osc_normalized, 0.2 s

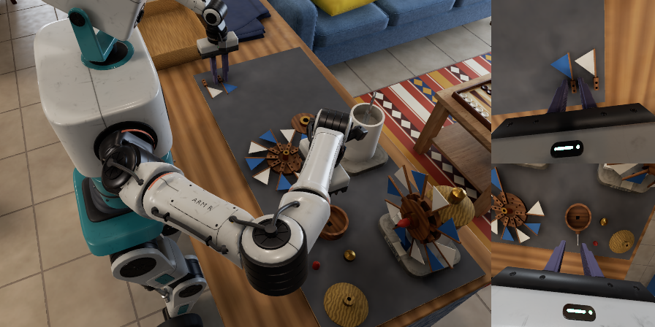R 410 -301 980, 0 0 -100, 0 -100 0, 38. L 407 348 846, 0 0 -100, -100 0 0, 26. Base. Camera 78 -693 1770, 23 56 -79, 92 -38 -1

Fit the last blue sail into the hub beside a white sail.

[0.000, 0.000, 0.000, 0.000, 0.000, 0.000, 0.40, 0.000, 0.000, 0.000, 0.000, 0.000, 0.000, 1.00, 0.000, 0.000, 0.000]
